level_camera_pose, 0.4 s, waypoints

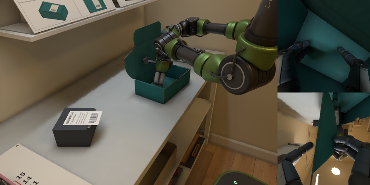R 86 347 976, -51 34 -79, 86 20 -47, 50, tips 0 -34 130, 12 32 131, -12 33 131. L 68 488 873, -18 98 0, 18 3 98, 73, tips 0 46 145, 12 -44 147, -12 -44 147. Base. Camera 1289, -2 51 86, 100 4 0
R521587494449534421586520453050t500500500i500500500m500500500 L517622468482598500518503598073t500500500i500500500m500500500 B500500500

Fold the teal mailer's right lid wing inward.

R524587495449534421586519453049m500498500 L517625467482598500518503598058t500494501m500505500
